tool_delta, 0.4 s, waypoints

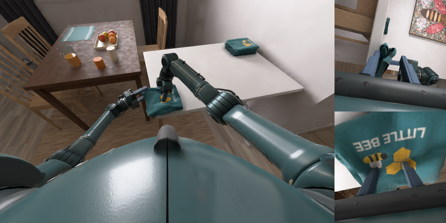R -26 484 460, -19 98 -5, 22 -1 -98, 54. L -123 483 490, 78 -6 62, -7 -100 -1, 44. Base. Head 0 54. Camera 1286, 0 81 58, 100 0 0

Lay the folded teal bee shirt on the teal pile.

R499500502500500500500 L500493503508500504488 B500500500
